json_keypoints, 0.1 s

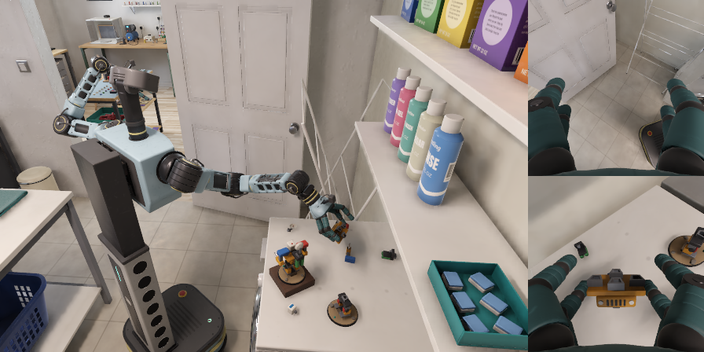R 396 -646 181, 21 -73 -65, -97 -11 -20, 88, tips 19 -52 131, 19 52 131, -19 40 133, -19 -40 133. L 319 417 457, 71 -22 -66, -31 -95 -2, 112, tips 19 66 131, 19 -66 131, -19 -66 131, -19 66 131. Base. Camera -407 -1055 958, 61 58 -54, 69 -73 -1
{"right": {"points": [370.3, -558.7, 259.2, 448.6, -640.4, 192.1, 343.3, -652.2, 170.6], "thumb": [18.7, -52.2, 131.0], "index": [18.6, 52.0, 131.4], "middle": [-18.6, 40.3, 133.0], "ring": [-18.6, -40.3, 132.7]}, "left": {"points": [233.3, 443.6, 536.5, 298.2, 354.5, 455.3, 339.7, 479.5, 458.2], "thumb": [18.6, 66.1, 131.0], "index": [18.6, -66.1, 131.0], "middle": [-18.6, -66.1, 131.0], "ring": [-18.6, 66.1, 131.0]}, "base": [0.0, 0.0, 0.000]}

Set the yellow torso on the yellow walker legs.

{"right": {"points": [317.1, -594.0, 276.4, 411.1, -678.3, 239.0, 310.0, -712.3, 218.9], "thumb": [18.7, -52.4, 130.9], "index": [18.6, 51.6, 131.1], "middle": [-18.6, 18.7, 130.9], "ring": [-18.6, -18.9, 130.6]}, "base": [0.2, 0.0, 0.000]}
